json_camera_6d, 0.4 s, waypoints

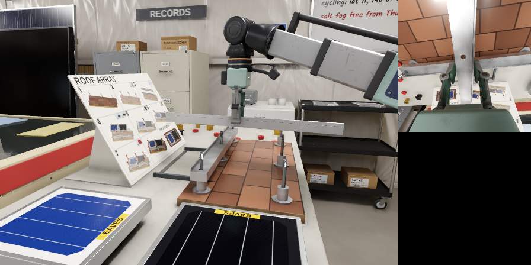R 108 -43 776, -1 98 22, -35 20 -92, 36. Base. Camera 1157, 0 -98 -22
{"arm": {"position": [0.108, -0.043, 0.776], "rotation": [0.939, 0.081, -0.335, -0.345, 0.204, -0.916], "gripper": 0.036}, "base": [0.000, 0.000, 0.000]}

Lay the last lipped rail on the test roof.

{"arm": {"position": [0.142, -0.038, 0.759], "rotation": [0.990, -0.032, 0.139, 0.143, 0.212, -0.967], "gripper": 0.026}, "base": [0.000, 0.000, 0.000]}
